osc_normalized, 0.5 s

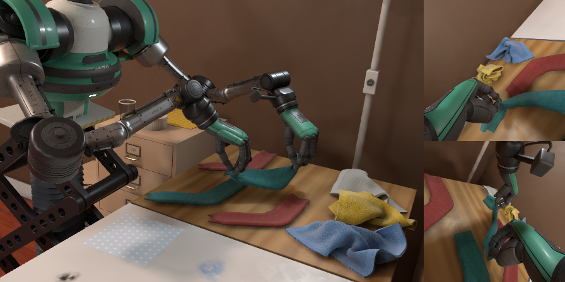R 478 62 255, 9 4 -100, 88 47 10, 0, tips 15 44 122, 21 56 125, 4 55 124, -12 53 122, -27 55 109. L 607 179 258, 0 0 -100, -93 36 0, 0, tips 19 -49 121, 27 -58 126, 4 -52 124, -13 -50 122, -27 -52 109. Base. Camera 832 -882 670, -38 87 -33, 90 42 7

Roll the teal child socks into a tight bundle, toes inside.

[-0.150, -0.346, 0.007, -0.005, -0.004, -0.105, 1.00, 0.000, 0.000, 0.000, 0.000, 0.000, 0.000, 0.000, 0.000, 0.000, 0.000, 0.000, 0.000, 0.000, 0.000, 0.000, -0.108, -0.399, 0.016, -0.009, -0.006, -0.099, 1.00, 0.000, 0.000, 0.000, 0.000, 0.000, 0.000, 0.000, 0.000, 0.000, 0.000, 0.000, 0.000, 0.000, 0.000, 0.000, 0.000, 0.000, 0.000]
